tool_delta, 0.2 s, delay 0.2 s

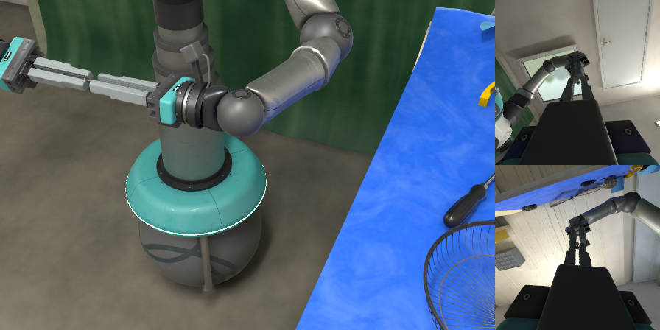R -270 614 858, 93 0 -36, 34 -35 87, 6. L -236 614 845, -94 0 35, -35 -14 -93, 13. Camera 823, -1 68 73, 100 2 0

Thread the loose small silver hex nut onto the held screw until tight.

R499499500500500392494 L500500500499500393500
